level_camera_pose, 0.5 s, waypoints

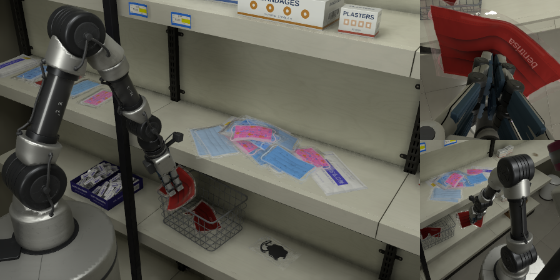R -109 861 1228, 26 94 23, 53 6 -85, 3. Camera 1270, 0 49 87, 100 0 0
R473715557526594523553506415003

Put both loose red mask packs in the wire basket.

R471743572534586538561511421005
